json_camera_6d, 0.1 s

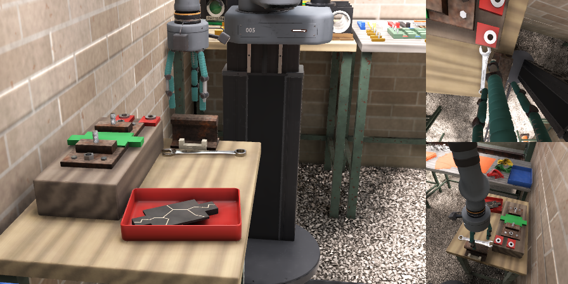R -59 -102 1322, 1 93 37, -72 -25 65, 76. Base. Camera 521, -1 -93 -37
{"arm": {"position": [-0.059, -0.102, 1.322], "rotation": [-0.692, 0.275, -0.668, -0.722, -0.250, 0.645], "gripper": 0.076}, "base": [0.000, 0.000, 0.000]}

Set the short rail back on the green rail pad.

{"arm": {"position": [-0.052, -0.097, 1.336], "rotation": [-0.619, 0.309, -0.722, -0.785, -0.223, 0.578], "gripper": 0.076}, "base": [0.000, 0.000, 0.000]}
